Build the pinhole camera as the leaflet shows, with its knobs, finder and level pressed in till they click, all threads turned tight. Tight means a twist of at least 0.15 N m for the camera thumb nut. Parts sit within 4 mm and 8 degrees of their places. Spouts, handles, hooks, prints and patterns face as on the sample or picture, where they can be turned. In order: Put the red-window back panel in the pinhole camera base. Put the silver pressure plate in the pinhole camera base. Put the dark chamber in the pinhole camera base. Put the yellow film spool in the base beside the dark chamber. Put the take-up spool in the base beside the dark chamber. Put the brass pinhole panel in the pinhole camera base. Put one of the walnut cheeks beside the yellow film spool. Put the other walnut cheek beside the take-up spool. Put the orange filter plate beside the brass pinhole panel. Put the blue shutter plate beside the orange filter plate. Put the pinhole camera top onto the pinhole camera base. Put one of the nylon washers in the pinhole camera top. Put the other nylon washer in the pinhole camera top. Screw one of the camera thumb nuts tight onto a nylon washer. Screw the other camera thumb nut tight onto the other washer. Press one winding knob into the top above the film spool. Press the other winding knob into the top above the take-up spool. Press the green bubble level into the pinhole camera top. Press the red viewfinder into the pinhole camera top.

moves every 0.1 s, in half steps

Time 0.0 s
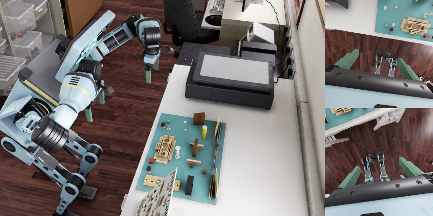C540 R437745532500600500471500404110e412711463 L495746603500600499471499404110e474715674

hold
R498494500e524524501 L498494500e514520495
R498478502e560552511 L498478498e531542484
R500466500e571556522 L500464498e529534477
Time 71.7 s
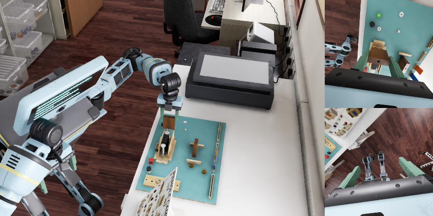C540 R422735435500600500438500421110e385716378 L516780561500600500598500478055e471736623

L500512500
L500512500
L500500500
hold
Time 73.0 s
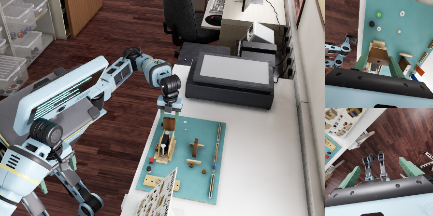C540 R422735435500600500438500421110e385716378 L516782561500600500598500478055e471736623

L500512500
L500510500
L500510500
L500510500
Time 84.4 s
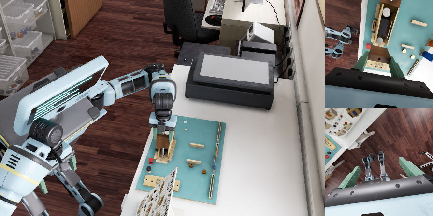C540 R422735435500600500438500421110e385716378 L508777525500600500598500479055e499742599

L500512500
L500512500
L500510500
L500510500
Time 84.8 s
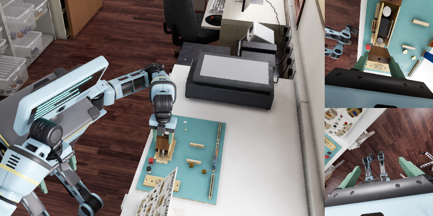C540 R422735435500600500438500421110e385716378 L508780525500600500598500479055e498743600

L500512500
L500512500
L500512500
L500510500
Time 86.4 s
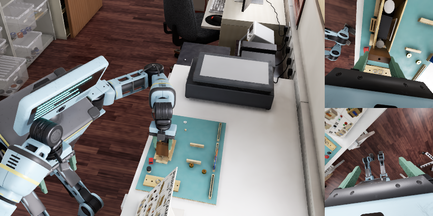C540 R422735435500600500438500421110e385716378 L508790525500600500598500479055e497745601

L500510500
L500510500
L500512500
L498512500
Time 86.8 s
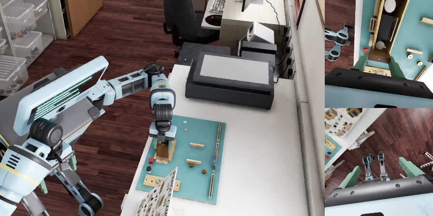C540 R422735435500600500438500421110e385716378 L508793525500600500598500479055e497745601

L498512500
L500510500
L500510500
L500510500
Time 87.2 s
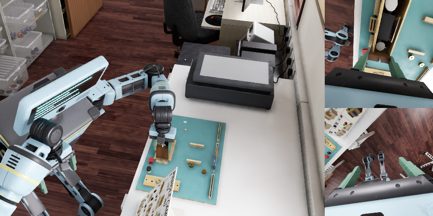C540 R422735435500600500438500421110e385716378 L508795525500600500598500479055e497745601

L500512500
L500512500
L500510500
L500508500
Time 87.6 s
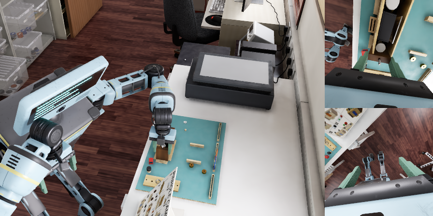C540 R422735435500600500438500421110e385716378 L508798525500600500598500479055e497746601

hold
hold
L500502500500500500510
L500502500500500500509
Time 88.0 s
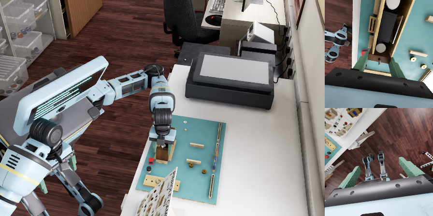C540 R422735435500600500438500421110e385716378 L508798525500600500598500479061e497746602

hold
hold
L500492500
L502472500
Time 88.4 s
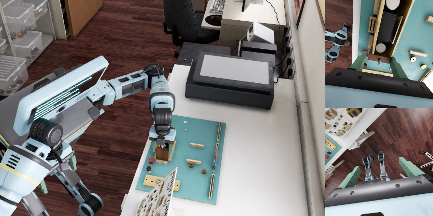C540 R422735435500600500438500421110e385716378 L508797525500600500598500479064e497746602

L504454500500502500500
L510446501500506500500
L526448499500518500500
L550458501500536502500e508490492
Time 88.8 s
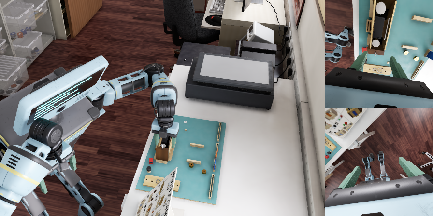C540 R422735435500600500438500421110e385716378 L512786525500600499595499469064e498744600

L572472502498554502483e511492485
L590486503498566500500e513498483
L600496503498572500500
L602502503498576502500
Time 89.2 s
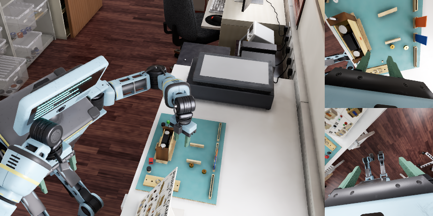C540 R422735435500600500438500421110e385716378 L532783526498600498569500427047e501744596

L604508505500578502500
L604512505500576500500
L598514503500572500500
L588516503500566500500
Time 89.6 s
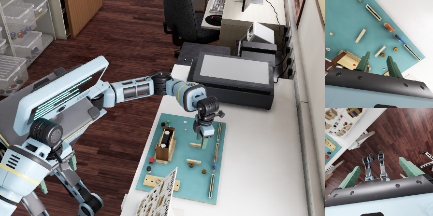C540 R422735435500600500438500421110e385716378 L553785527495600499520500402047e506746586

L578518504500558500500
L568520504500548500500
L554520503500540498500
L542518500500532498500
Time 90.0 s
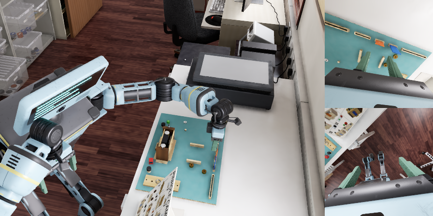C540 R422735435500600500438500421110e385716378 L567789528495600500486499401047e510747576

L530516502500522498500
L518514501500512500500
L508512500500506500500
hold
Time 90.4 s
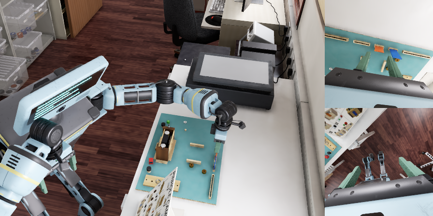C540 R422735435500600500438500421110e385716378 L570792528495600500478499403047e511747572

hold
hold
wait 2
L498516500
L498530500
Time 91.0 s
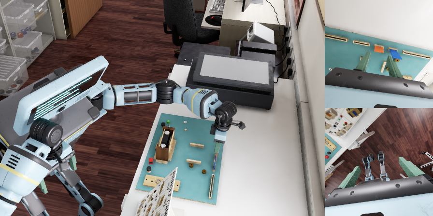C540 R422735435500600500438500421110e385716378 L570793528495600500478499403047e511748573

L498536502500498498500
L500534502
L500528500500500500500
L500518498
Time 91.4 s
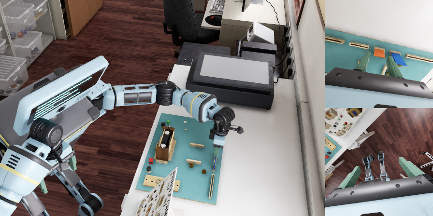C540 R422735435500600500438500421110e385716378 L570800528496600501478500402047e511750574

hold
L500502500
L500500500500500500478
hold
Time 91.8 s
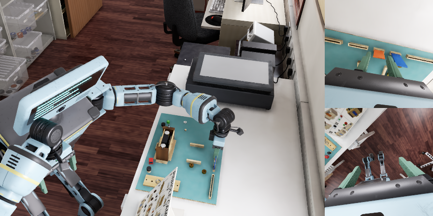C540 R422735435500600500438500421110e385716378 L570802528496600501478500402038e511751574

hold
hold
hold
L500500500500500500493
L500500500500500500504
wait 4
L500486500
L500472500
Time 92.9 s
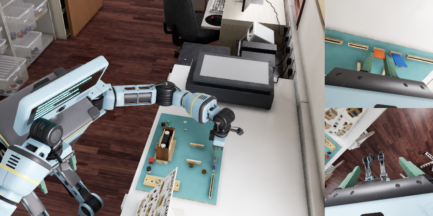C540 R422735435500600500438500421110e385716378 L570801528495600501478500402030e511751573

L490460503
L474456509
L449458513e483480551
L429462518
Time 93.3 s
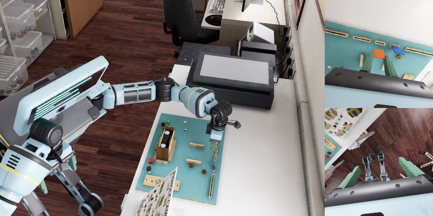C540 R422735435500600500438500421110e385716378 L564792529496600501478500402030e509747580

L415466522
L409470523
L407472525500500500500
L405474525
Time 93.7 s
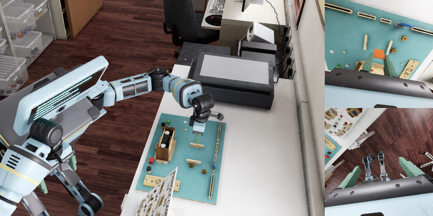C540 R422735435500600500438500421110e385716378 L545785534497600501478500402030e502744595

L403478525
L403480525
L403482525
L405484525
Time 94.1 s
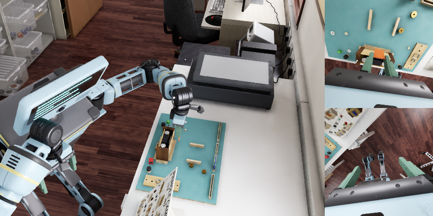C540 R422735435500600500438500421110e385716378 L524780540498600501478500402030e492741607

L411490523498500500500
L419496522
L431504518
L443514515
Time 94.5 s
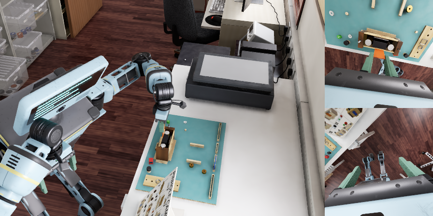C540 R422735435500600500438500421110e385716378 L507779545498600500478500402030e482738616

L466534508
L486550503
L496556500e496508506
L500554500
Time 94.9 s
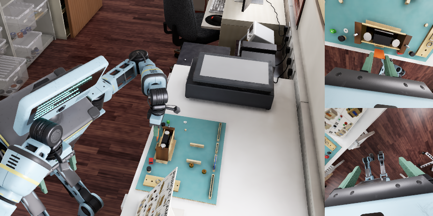C540 R422735435500600500438500421110e385716378 L502789546497600501478500402030e479738619

L502544498
L504532500
L508518498
L510506497
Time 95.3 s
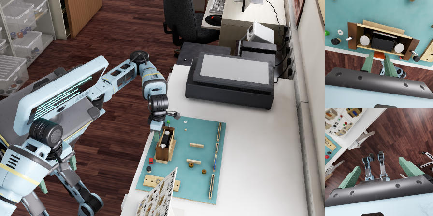C540 R422735435500600500438500421110e385716378 L503796546498600500478500402030e479738618

L508502498
hold
L500500500
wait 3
L500502500
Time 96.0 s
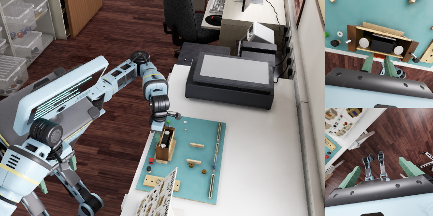C540 R422735435500600500438500421110e385716378 L504796545498600500478500402030e480738618

L500504500500500502500
L500508500
L500510500
L498512500
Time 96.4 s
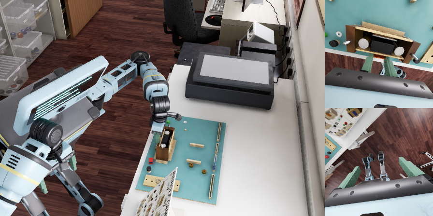C540 R422735435500600500438500421110e385716378 L504798545497600500478500402030e480738618

L498512500
L500510500
L500510500
hold
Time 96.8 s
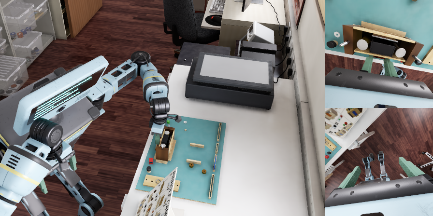C540 R422735435500600500438500421110e385716378 L504800545497600500478500402030e480739618

hold
L500500500
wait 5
L500500500500500500510
L500500500500500500507
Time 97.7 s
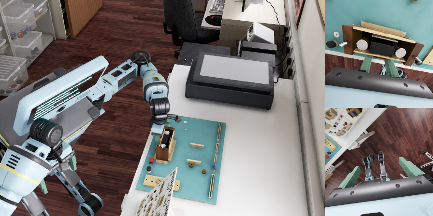C540 R422735435500600500438500421110e385716378 L504800545497600500478500402040e480739618

hold
hold
L500490500
L500474500
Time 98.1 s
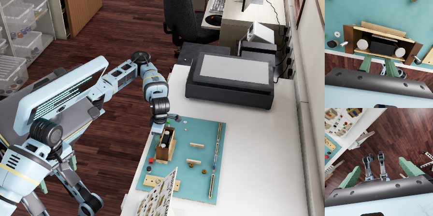C540 R422735435500600500438500421110e385716378 L504798545497600500478500402037e480738618

L502458500
L504448498
L518450491
L539464480
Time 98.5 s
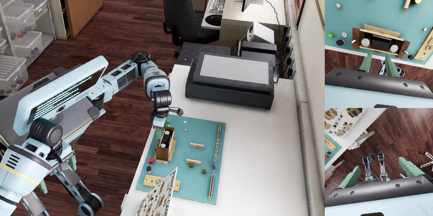C540 R422735435500600500438500421110e385716378 L506788544497600500478499402037e481738617

L560478469500498500510
L578486462500498498500
L588490459
L590492455500500498500
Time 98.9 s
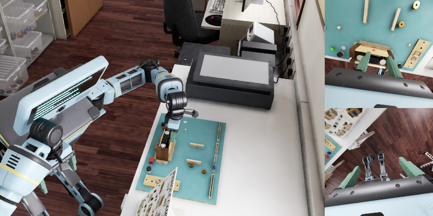C540 R422735435500600500438500421110e385716378 L523785536497600500479499402047e492742607

L593494453
L595498453500500496500e550510430
L592500455e544506430
L592500457e540506428
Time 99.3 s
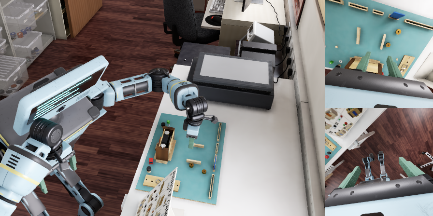C540 R422735435500600500438500421110e385716378 L543784526498600500479499402047e503745592

L586504458e536504428
L580506462500498496500
L570508466
L560508471
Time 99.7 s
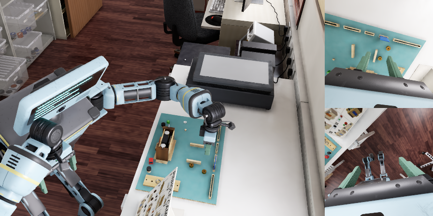C540 R422735435500600500438500421110e385716378 L559786517499600500480499402047e510745576

L549510479
L539512482
L527512487
L516510493
